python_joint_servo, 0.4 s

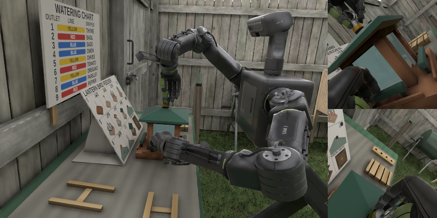R joints 130 -7 -115 72 126 -115 161, 420 -6 1046, 0 0 -100, -12 -99 0, 16, tips 15 29 124, 21 60 125, 4 61 125, -13 55 121, -28 57 109. L joints 63 65 -81 115 139 -24 -71, 420 98 868, 17 -55 -82, -24 78 -57, 25, tips 16 -19 107, 16 -75 107, 6 -43 74, -10 -40 66, -21 -39 60. Torso joints 329. Base. Camera 415 971 1271, 1 -97 -26, -100 -2 4
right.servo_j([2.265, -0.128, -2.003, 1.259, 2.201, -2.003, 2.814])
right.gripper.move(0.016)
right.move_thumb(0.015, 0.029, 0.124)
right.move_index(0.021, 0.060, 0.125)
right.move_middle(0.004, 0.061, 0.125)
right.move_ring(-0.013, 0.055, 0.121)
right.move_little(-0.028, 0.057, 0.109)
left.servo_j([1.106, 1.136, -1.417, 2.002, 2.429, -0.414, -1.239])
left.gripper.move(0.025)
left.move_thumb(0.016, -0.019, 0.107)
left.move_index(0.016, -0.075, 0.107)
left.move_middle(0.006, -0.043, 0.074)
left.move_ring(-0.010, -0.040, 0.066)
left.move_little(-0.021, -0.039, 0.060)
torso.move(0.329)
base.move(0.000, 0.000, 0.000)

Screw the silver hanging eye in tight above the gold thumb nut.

right.servo_j([2.262, -0.132, -2.002, 1.256, 2.207, -2.009, 2.809])
right.gripper.move(0.034)
right.move_thumb(0.015, 0.020, 0.124)
right.move_index(0.020, 0.073, 0.126)
right.move_middle(0.004, 0.072, 0.125)
right.move_ring(-0.013, 0.070, 0.121)
right.move_little(-0.028, 0.070, 0.109)
left.servo_j([1.102, 1.130, -1.436, 1.991, 2.412, -0.413, -1.238])
left.gripper.move(0.010)
left.move_index(0.017, -0.065, 0.107)
left.move_middle(0.006, -0.044, 0.075)
